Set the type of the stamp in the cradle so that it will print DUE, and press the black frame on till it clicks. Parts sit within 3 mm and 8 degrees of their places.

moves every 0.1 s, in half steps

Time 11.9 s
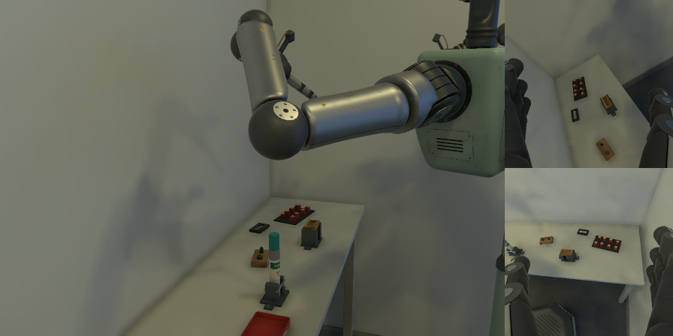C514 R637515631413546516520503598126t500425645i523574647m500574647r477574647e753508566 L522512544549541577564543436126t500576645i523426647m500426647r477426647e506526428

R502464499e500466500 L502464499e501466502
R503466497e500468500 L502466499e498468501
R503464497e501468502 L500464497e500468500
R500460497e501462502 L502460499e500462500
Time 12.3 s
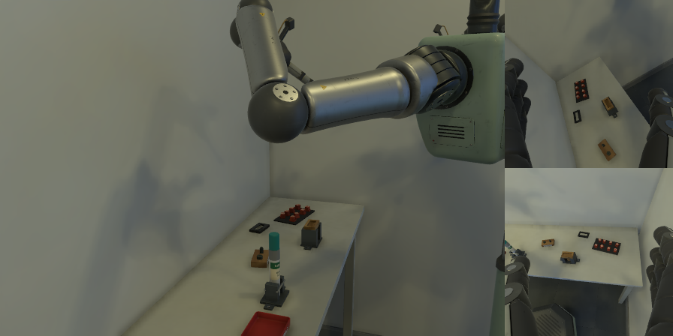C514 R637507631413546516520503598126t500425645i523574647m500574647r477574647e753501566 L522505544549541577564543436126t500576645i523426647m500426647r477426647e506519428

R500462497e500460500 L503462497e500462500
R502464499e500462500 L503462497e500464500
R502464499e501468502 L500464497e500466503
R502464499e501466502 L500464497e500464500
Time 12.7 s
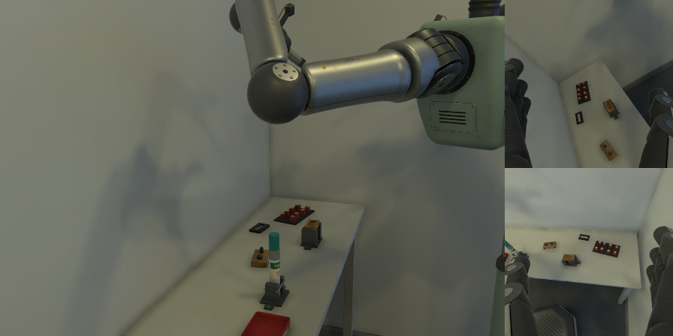C514 R637499631413546516520503598126t500425645i523574647m500574647r477574647e753493566 L522497544549541577564543436126t500576645i523426647m500426647r477426647e506511428

R502466499e502462499 L502466499e502462496
R503474497e500466497 L503474497e503466495
R502482496e500476497 L503482497e503476495
R502490496e500490500
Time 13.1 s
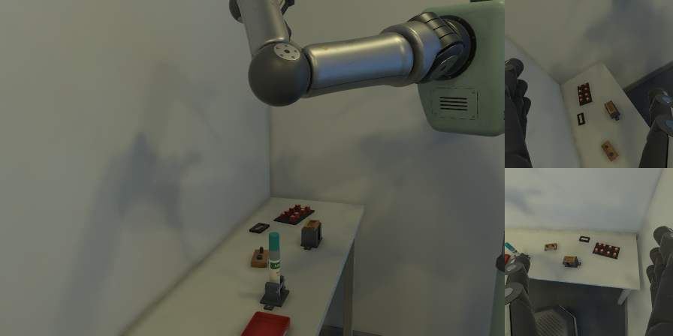C514 R637495630413546516520503598126t500425645i523574647m500574647r477574647e753486566 L522492544549541577564543436126t500576645i523426647m500426647r477426647e507504427

Re501500502
L502496499
hold
R502498499
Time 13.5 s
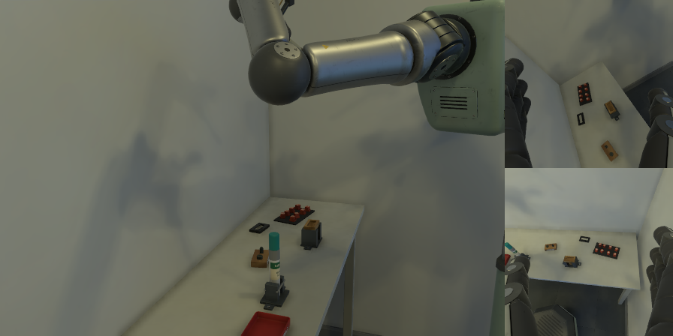C514 R637495631413546516520503598126t500425645i523574647m500574647r477574647e753486566 L522492545549541577564543436126t500576645i523426647m500426647r477426647e507503426

hold
B501500504
B502499513
B503497524
B505496534
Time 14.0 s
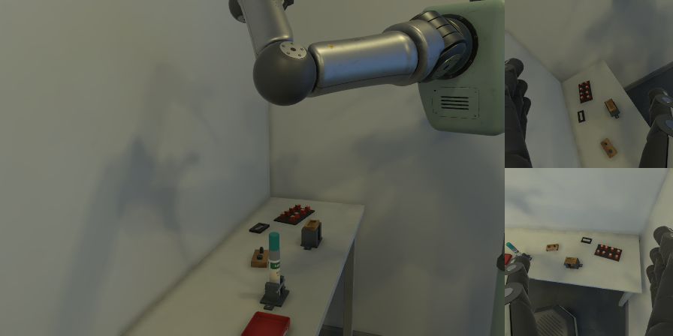C514 R632494631412546513516503599126t500425645i523574647m500574647r477574647e750486571 L521492541546541579566543439126t500576645i523426647m500426647r477426647e509503423

B507495544
B508494551
B508493559
B510493567
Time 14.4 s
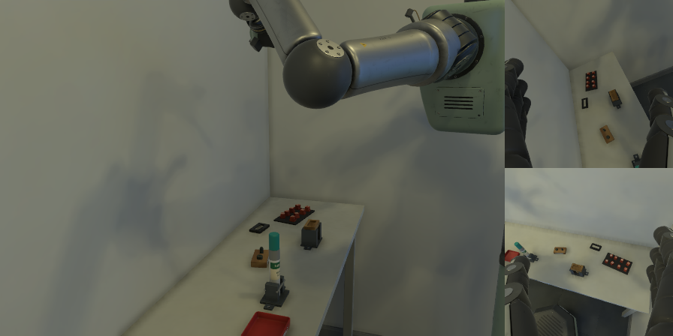C514 R611495633411546500501503600126t500425645i523574647m500574647r477574647e737486591 L515492527534541585575543450126t500576645i523426647m500426647r477426647e522503408

L503498496 B511492572
B512492577
B512491580
B512492579
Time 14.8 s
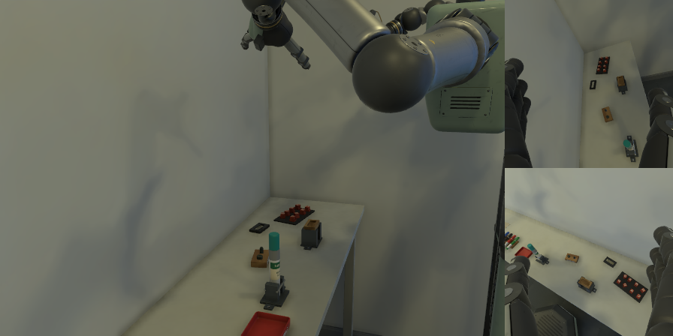C514 R580494630414546479478503598126t500425645i523574647m500574647r477574647e712486618 L510492505514541590584543468126t500576645i523426647m500426647r477426647e544503390

B511492578
B511492577
B511491575
B510492569
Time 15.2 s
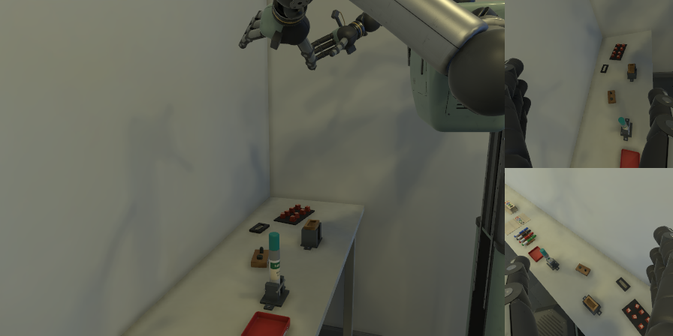C514 R550494619421546460457503590126t500425645i523574647m500574647r477574647e682486638 L511492481493541591589543488126t500576645i523426647m500426647r477426647e570503378

B509493564
B508494555
B508495547
B506496537
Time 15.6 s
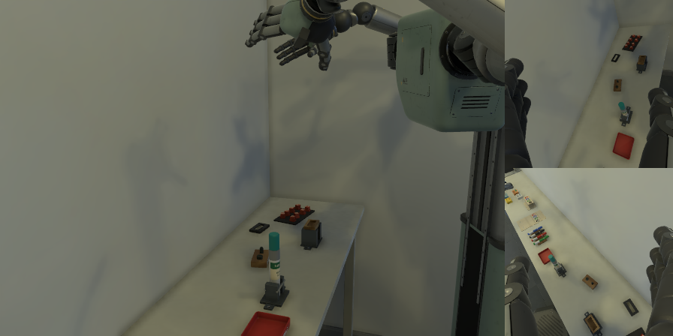C514 R530495608429546447442503581126t500425645i523574647m500574647r477574647e656486648 L515492465477541588590543504126t500576645i523426647m500426647r477426647e591503373

B504497529
B502498518
hold
hold
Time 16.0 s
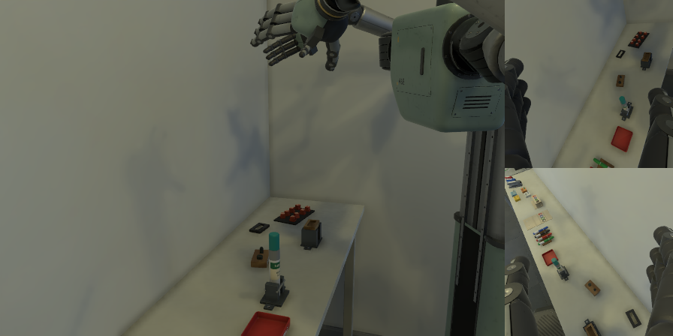C514 R523494602432546443437503578126t500425645i523574647m500574647r477574647e647486651 L517492459472541587590543509126t500576645i523426647m500426647r477426647e599503372

hold
hold
hold
Ri500502499r500502499
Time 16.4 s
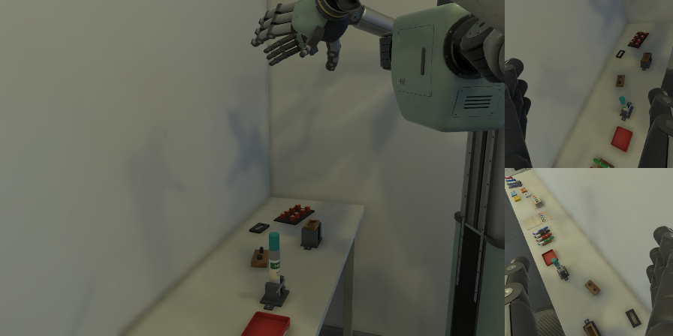C514 R524494603432546443437503578126t500425645i523574647m500574647r477574647e647486651 L517492459472541587590543509126t500576645i523426647m500426647r477426647e598503372

Ri500510496r500510496
Ri500517491r500517491
Ri500516491r500516491
Ri500516490r500516490
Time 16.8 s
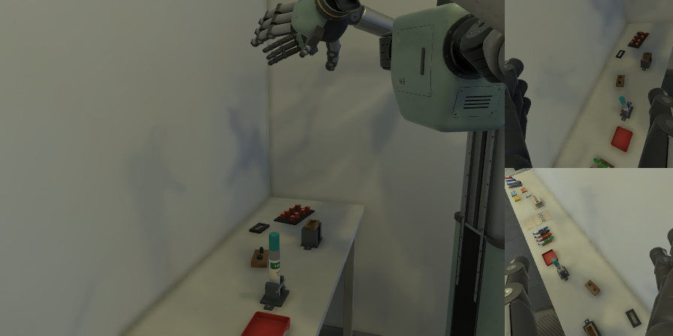C514 R524494603432546443437503578126t500425645i523587640m500574647r477587640e648486651 L517492459472541587590543509126t500576645i523426647m500426647r477426647e598503372

Ri500515489r500515489
hold
hold
hold
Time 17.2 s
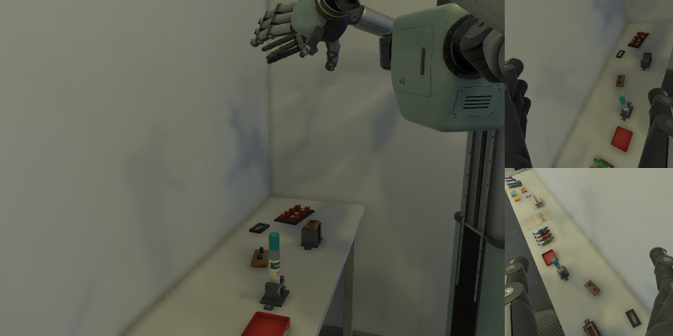C514 R524494603432546443437503578126t500424645i523601630m500574647r477601630e647486651 L517492459472541587590543509126t500576645i523426647m500426647r477426647e598503372

R491508512490508490500t500504500m500497500
R477520524480518479500t500507500m500493500
R462534535470526469500t500510500m500490500
R453544541465532462500t500511500m500490500
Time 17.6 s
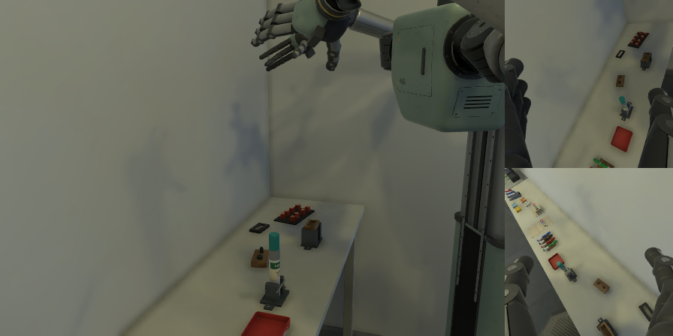C514 R519499607432547444448522583118t500431645i523602629m500567647r477602629e643485653 L517492459472541587590543509126t500576645i523426647m500426647r477426647e598503372

R450554543462536457500t500510500m500490500
R454560544464538458500t500508500m500489500
R459566542464538456500t500506499m500489499
R463570539466538456500t500506499m500489499
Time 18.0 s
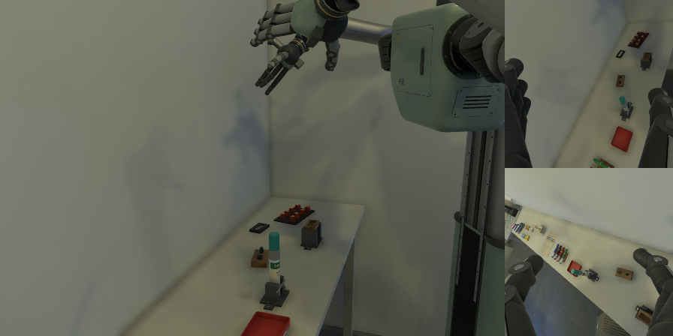C514 R508512617434554448484558580095t500441646i523602629m500554647r477602629e633484657 L517492459472541587590543509126t500576645i523426647m500426647r477426647e598503372

R464578537469540455500t500506500m500490500e447510520
R468586538470542455500t500507500m500489500
R472588535472542456500t500508500m500489500
R479592534475544454500t500509500m500488500
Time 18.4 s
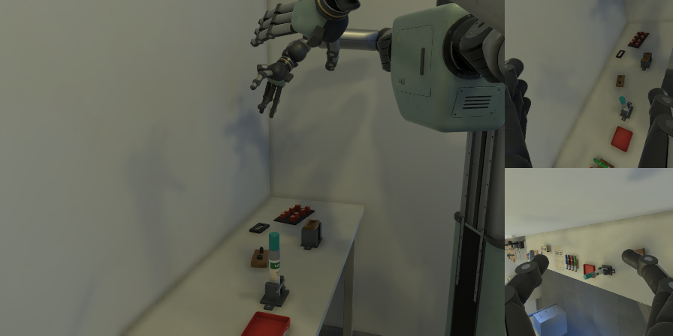C514 R500531625439564453529573562076t500447645i523602629m500542646r477602629e621485660 L517492459472541587590543509126t500576645i523426647m500426647r477426647e598503372

R483598531477544454500t500509499m500488500
R490602531479546455500t500509499m500488500
R496606530481548453500t500509500m500488500
R502608531483548454500t500509500m500489500
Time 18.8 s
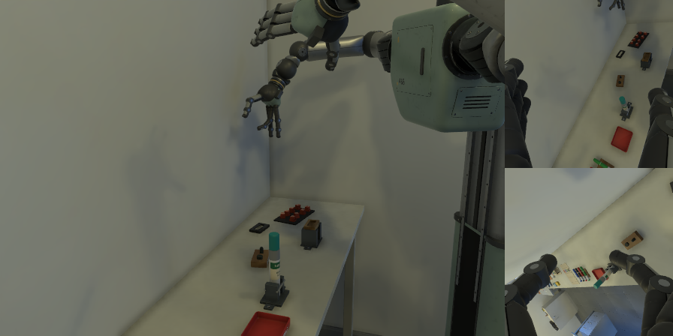C514 R498554632449576460570564533054t500457645i523602629m500528647r477602629e610488662 L517492459472541587590543509126t500576645i523426647m500426647r477426647e599503372

R508608530485548454500t500510500m500495500
R515608528489550455500t500511500m500496500
R523612527493552454500t500512500
R529610528497552454500t500512500
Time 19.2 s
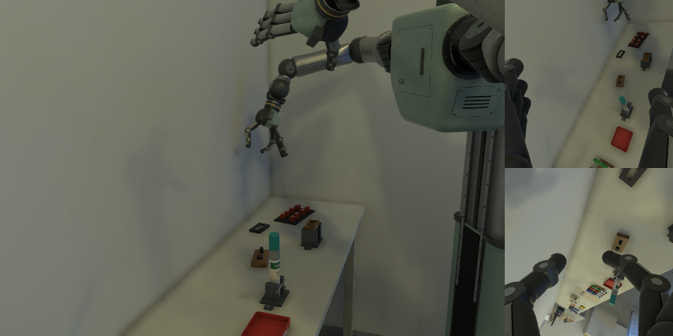C514 R500578639464588468593537496036t500468645i523602629m500522647r477602629e598493662 L517492459472541587590543509126t500576645i523426647m500426647r477426647e599503372

R539610528499552455500t500503499m500494498
R543604527503552458500t500515495i500497503m500475490r500497503
R549602529507552458500t500502500i500501500m500500501r500501500
R555602530511552457500t500503501m500506502
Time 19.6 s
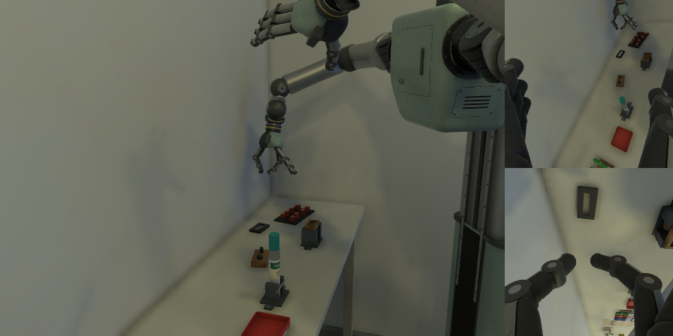C514 R510603646485597479591506459011t500478643i523602630m500507642r477602630e588500660 L517492459472541587590543509126t500576645i523426647m500426647r477426647e599503372

R561596531516552460500t500499502e450536486
R567590532520554461500
R568580535524552464500
R570574535527548467500
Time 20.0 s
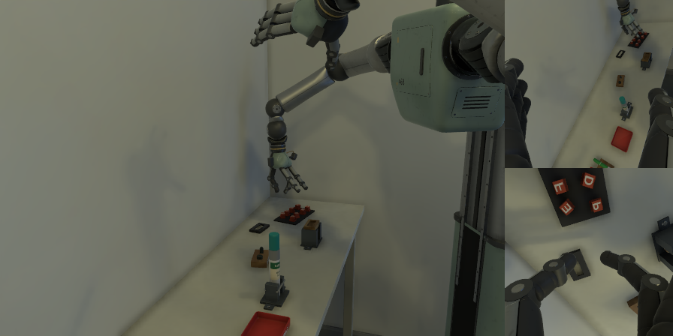C514 R524623653508599494567490427025t500477645i523601630m500520646r477601630e578508657 L517492459472541587590543509126t500576645i523426647m500426647r477426647e599503372

R565562532528542473500
R557548528525536479500r500502498
R542532523520526484500
R530520514515518489500
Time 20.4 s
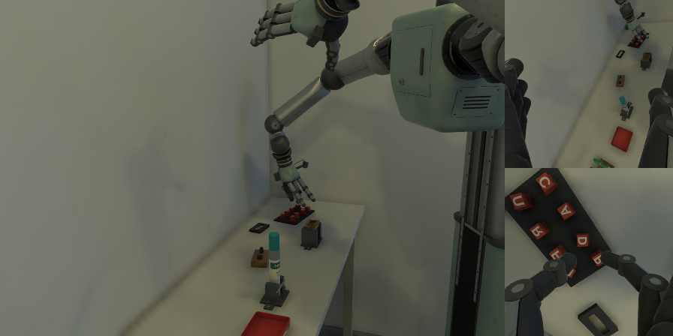C514 R536634660525597507543495410025t500477645i523601631m500520646r477601631e573515653 L517492459472541587590543509126t500576645i523426647m500426647r477426647e599503372

R517510508509508494500
hold
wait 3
R502498498
hold
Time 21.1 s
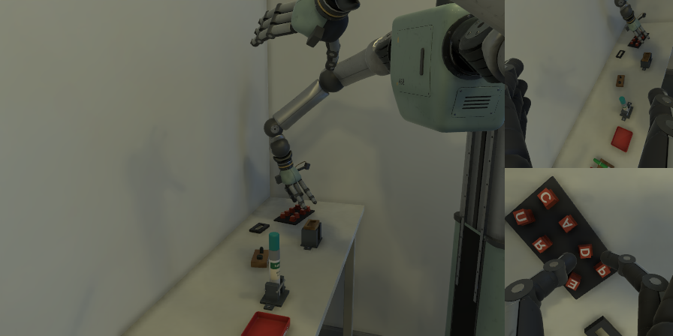C514 R538635661528595509540497408025t500477645i523601631m500520646r477601631e572517653 L517492459472541587590543509126t500576645i523426647m500426647r477426647e599503372

R502496498
hold
hold
R502498500500502500500
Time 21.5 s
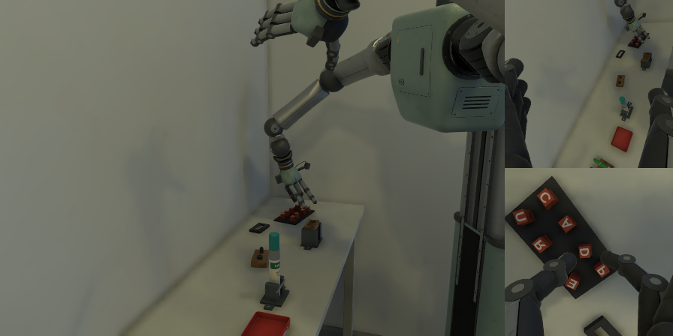C514 R538635661528595509540497408025t500477645i523601631m500520646r477601631e572517653 L517492459472541587590543509126t500576645i523426647m500426647r477426647e599503372

R502502500
R497518504
R495536505500498500500
R495546503
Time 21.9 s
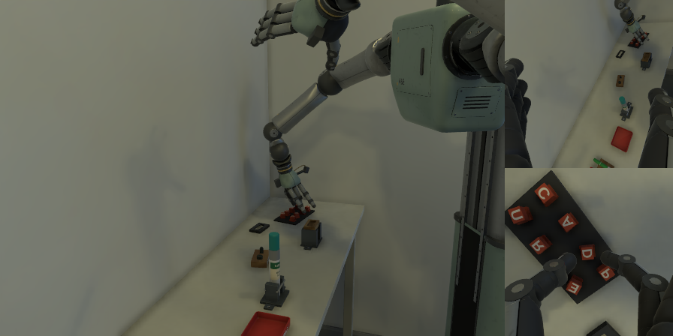C514 R537640662529595509540497408025t500477645i523601631m500520646r477601631e569519651 L517492459472541587590543509126t500576645i523426647m500426647r477426647e599503372

R498546502
R500536500
R502526500
hold
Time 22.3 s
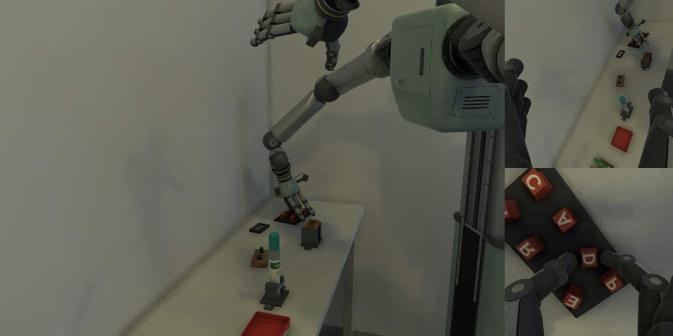C514 R537648662529595509540497408025t500477645i523601631m500520646r477601631e566525647 L517492459472541587590543509126t500576645i523426647m500426647r477426647e599503372

R502502500
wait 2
Rt500501500m500499500r500502498
Rt500504500m500496500
hold
Rt500504500m500496500
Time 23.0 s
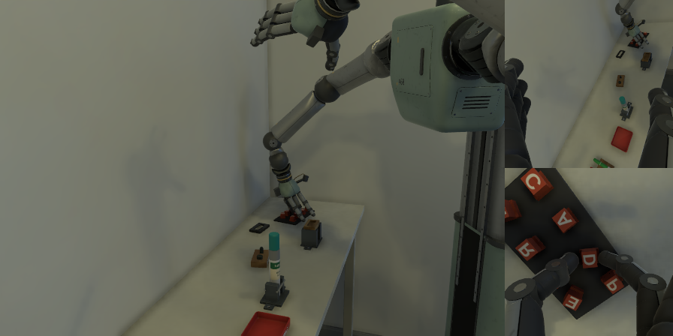C514 R537648662528595510540497408018t500481645i523601631m500517646r477600631e566526647 L517492459472541587590543509126t500576645i523426647m500426647r477426647e599503372

Rt500504500m500496500
Rt500504500m500496500
Rt500504500m500496500
Rt500502500m500499500
Rt500504499i500501499m500494498r500501499
Rt500508496i500498502m500486494r500498501
R502496498t500512495i500494505m500481491r500495504
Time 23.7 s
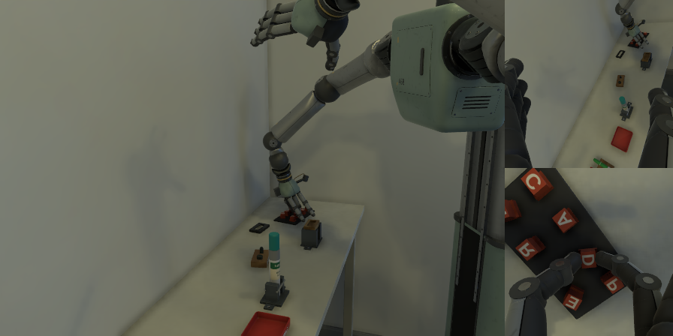C514 R537648662528595510540497408011t500484644i523600632m500513646r477598633e566525647 L517492459472541587590543509126t500576645i523426647m500426647r477426647e599503372

R502478498i500492506m500482492r500494505
R502456498502498502500t500512495i500492506m500482492r500495504
R506440493502494511500i500494505r500496502
R508432483502488519500i500493504r500497502
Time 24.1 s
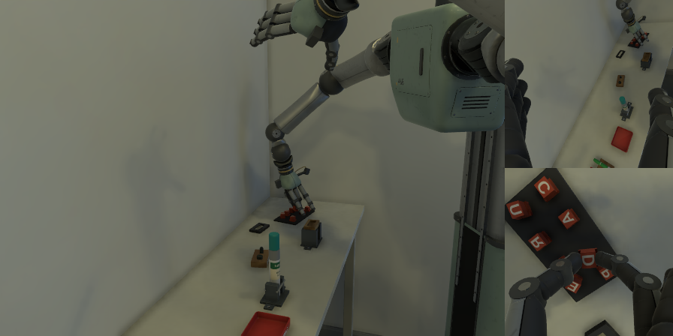C514 R537639661523597511543501410010t500485644i523592638m500513646r477590639e571519652 L517492459472541587590543509126t500576645i523426647m500426647r477426647e599503372

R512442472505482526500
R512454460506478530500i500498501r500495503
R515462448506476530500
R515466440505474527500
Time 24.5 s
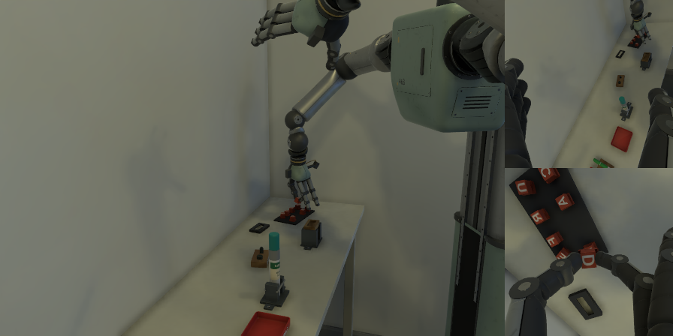C514 R539629652499598518556516418010t500485644i523584643m500513646r477586642e586506659 L517492459472541587590543509126t500576645i523426647m500426647r477426647e599503372

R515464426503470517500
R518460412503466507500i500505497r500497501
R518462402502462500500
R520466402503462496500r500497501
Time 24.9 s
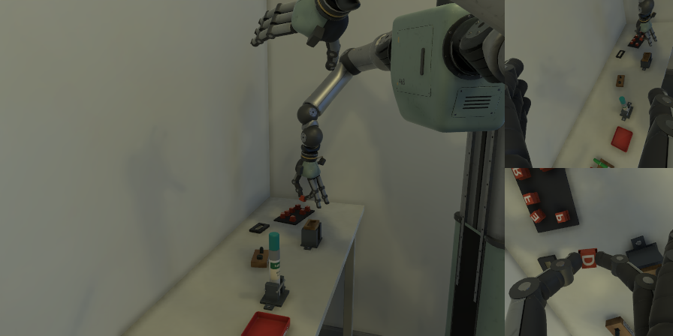C514 R542621632490598519574520436010t500485644i523587641m500513646r477582643e591502661 L517492459472541587590543509126t500576645i523426647m500426647r477426647e598503372

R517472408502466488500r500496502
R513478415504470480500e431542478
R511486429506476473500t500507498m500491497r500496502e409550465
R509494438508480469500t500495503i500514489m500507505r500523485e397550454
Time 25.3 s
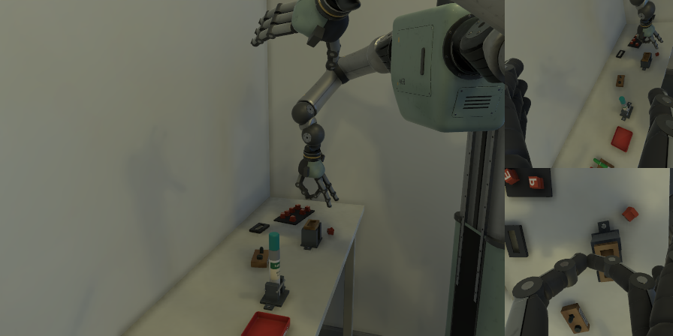C514 R545617615501598521588509454000t500490642i523589640m500504643r477579645e578510657 L517492459472541587590543509126t500576645i523426647m500426647r477426647e599503372

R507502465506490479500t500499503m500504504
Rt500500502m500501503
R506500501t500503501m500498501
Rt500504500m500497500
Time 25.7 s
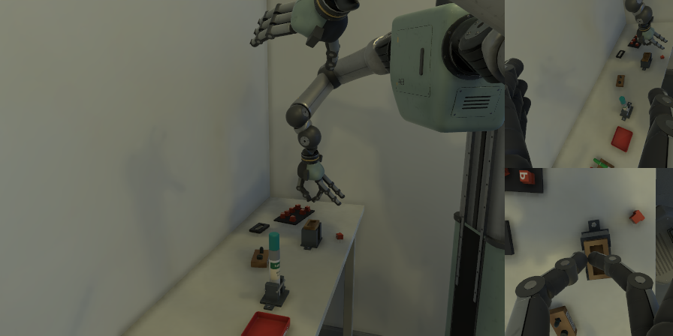C514 R546617612507597523590504456000t500490645i523602630m500506647r477601631e570514652 L517492459472541587590543509126t500576645i523426647m500426647r477426647e599503372

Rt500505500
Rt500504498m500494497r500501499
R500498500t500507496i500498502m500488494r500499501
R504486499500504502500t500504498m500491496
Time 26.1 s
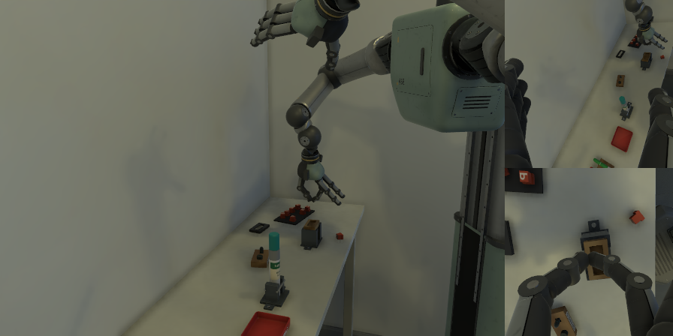C514 R546617612507597523590504456000t500492644i523602630m500505646r477600631e570514652 L517492459472541587590543509126t500576645i523426647m500426647r477426647e599503372

R512472500497512504500t500495499i500499501m500503499r500501499e508474510
R525478499497520505500t500487500i500501499m500513500r500502498
R537500497494528507500t500486501m500516501
R544520497495532505500t500489501m500513501r500503497
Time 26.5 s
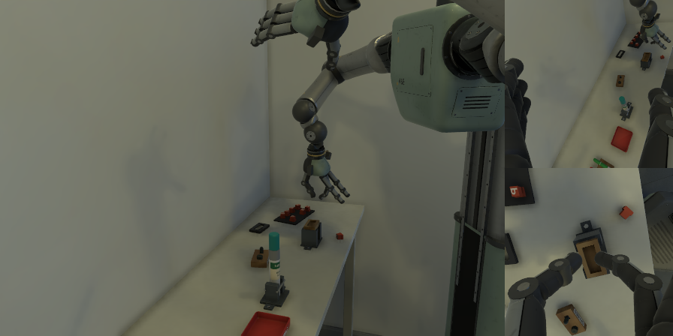C514 R552615611506598519581506441017t500482645i523601631m500517646r477600632e574510655 L517492459472541587590543509126t500576645i523426647m500426647r477426647e599503372

R540530496495534505500i500502498
R536534495496534501500
R533536497496534497500
R533540497497536493500
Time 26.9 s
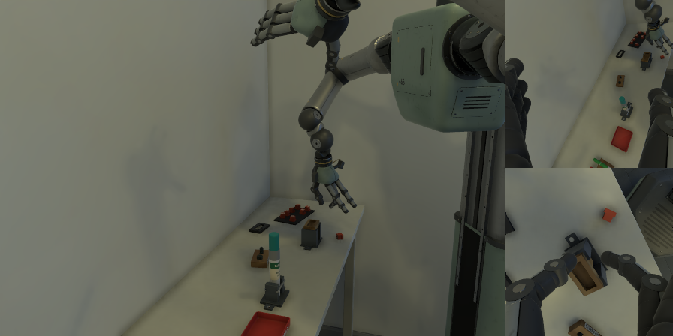C514 R559623610511598514563504422025t500478645i523601631m500521646r477600631e577512656 L517492459472541587590543509126t500576645i523426647m500426647r477426647e599503372

R529540498497534493500
R527540497498532491500
R525540497498532489500
R521536498499530484500
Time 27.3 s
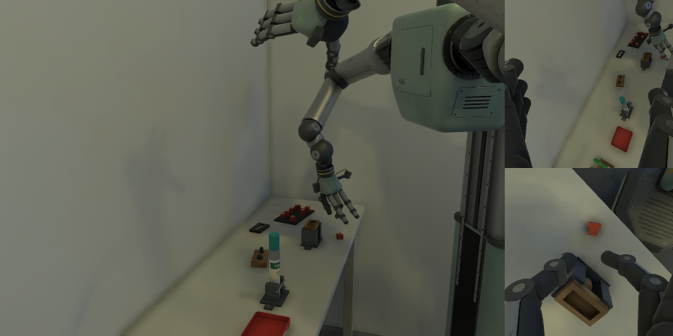C514 R565632610521597509542499409025t500478645i523601631m500521646r477600631e576515655 L517492459472541587590543509126t500576645i523426647m500426647r477426647e599503372

R515532499498528479500
R510534500499526477500
R510536500499524475500
R508534500500520480500
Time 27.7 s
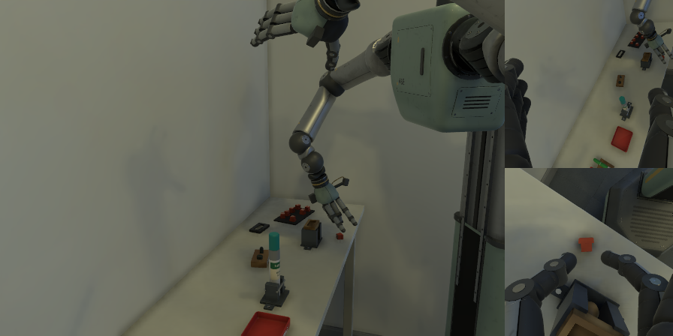C514 R567639609539592503523493403025t500478645i523601631m500521646r477600631e571522651 L517492459472541587590543509126t500576645i523426647m500426647r477426647e599503372

R504532499501514486500
R504522501
R504508501500502498500
R502500500
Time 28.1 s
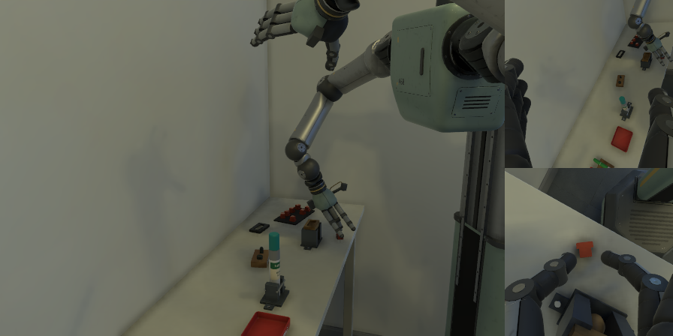C514 R568643609543590501518492402025t500478645i523601631m500521646r477600631e568525648 L517492459472541587590543509126t500576645i523426647m500426647r477426647e599503372

hold
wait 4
R502500502
hold
hold
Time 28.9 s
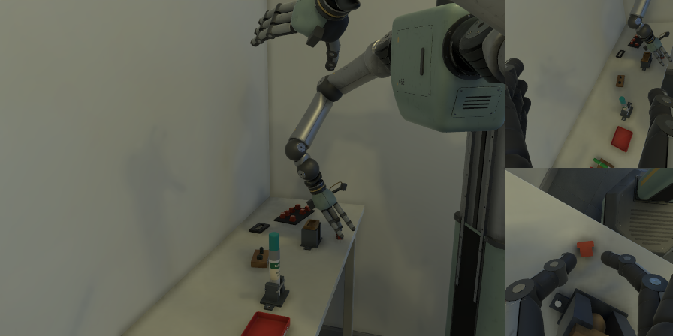C514 R567643609543590501519492402025t500478645i523601631m500521646r477600631e568525648 L517492459472541587590543509126t500576645i523426647m500426647r477426647e599503372

R506512501
R507524504e491508492
R505530503
R502528500
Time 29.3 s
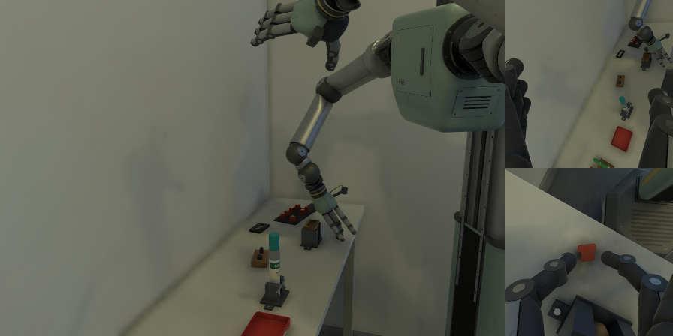C514 R568647610543590501518492402025t500478645i523601631m500521646r477600631e567527647 L517492459472541587590543509126t500576645i523426647m500426647r477426647e599503372

R504524501
R502514500
R502508500
R502502500
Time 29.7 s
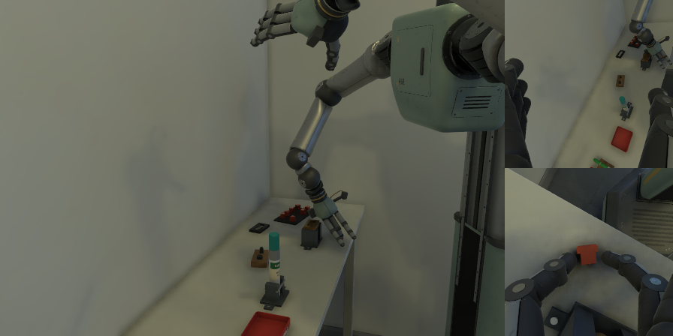C514 R568651610543590501519492402025t500478645i523601631m500521646r477600631e567529645 L517492459472541587590543509126t500576645i523426647m500426647r477426647e599503372

hold
hold
Rt500503500i500502498m500497500r500503498
Rt500505500m500495500
hold
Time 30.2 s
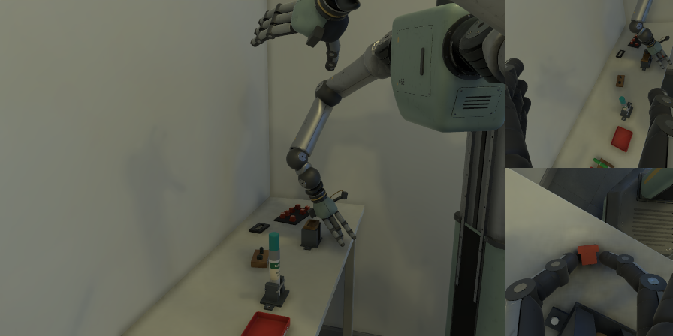C514 R568651610543590501519493402020t500480645i523600631m500518647r477602630e567529645 L517492459472541587590543509126t500576645i523426647m500426647r477426647e599503372

Rt500505500m500495500
Rt500505500m500495500
Rt500505500m500495500
Rt500501500m500499500
Rt500505498i500501499m500492497r500498502
Rt500509496i500498501m500485493r500494505
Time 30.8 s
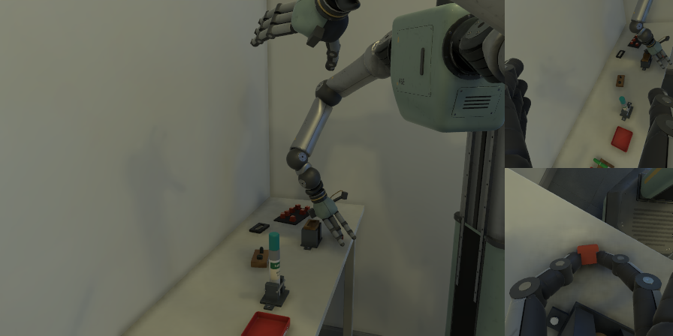C514 R568651610543590501519492402012t500484645i523600632m500514647r477602630e567529645 L517492459472541587590543509126t500576645i523426647m500426647r477426647e599503372

Rt500512495i500495504m500480491
R502494500t500508497i500493505m500487495r500494505
R502480500t500504498i500495504m500493497r500494505
R502466500498500510500r500494505
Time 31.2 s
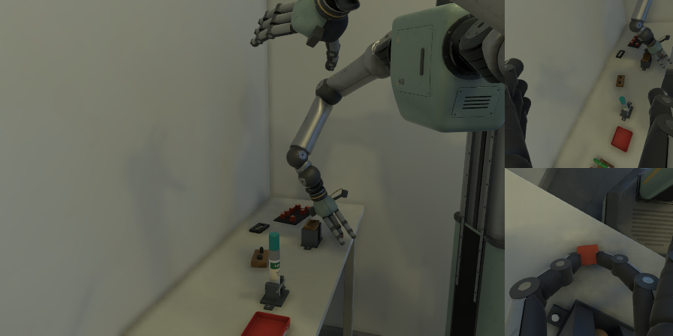C514 R568649610542591501519492402011t500484645i523589640m500513646r477595636e567528646 L517492459472541587590543509126t500576645i523426647m500426647r477426647e599503372

R506456501495500524500r500493505
R510460502490500537500r500495503
R512472502488498547500t500506498m500492497r500498501
R512484500488500551500t500507497i500499500m500490496r500497502
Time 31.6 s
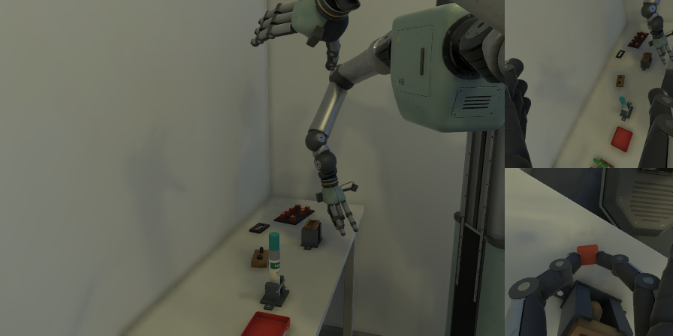C514 R569642610515599495522492403011t500484644i523591639m500513646r477589639e581516656 L517492459472541587590543509126t500576645i523426647m500426647r477426647e599503372

R513492499487500552500t500508497i500499501m500488495r500495503
R510498500488500551500t500510496m500485494
R510500502488500549500t500511496i500496502m500483493
R508502502488500549500i500498501m500483492r500497501
